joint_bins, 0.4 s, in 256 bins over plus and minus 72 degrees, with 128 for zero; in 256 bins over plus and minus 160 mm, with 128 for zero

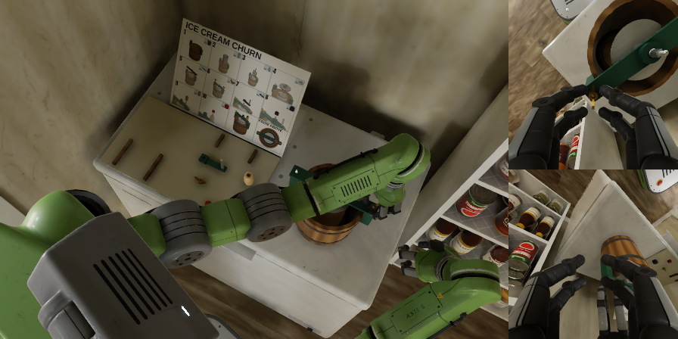R joints 18 -3 71 52 153 141 -24, 573 -244 276, 27 36 -89, -80 60 0, 22, tips 18 -19 147, 18 19 147, -18 19 147, -18 -19 147. L joints -28 64 1 40 131 133 43, 630 -100 248, -1 0 -100, 44 90 0, 16, tips 19 16 146, 18 -16 147, -18 -16 146, -18 16 146. Torso joints 836. Base. Camera 97 -167 1370, 32 29 -90, 66 -75 0

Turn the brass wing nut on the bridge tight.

128 128 128 128 128 128 128 44 128 128 128 128 128 128 128 128 128 128 128 128 128 126 129 130 128 129 128 27 128 127 128 128 130 127 128 129 128 128 126 128 128 128 128 128
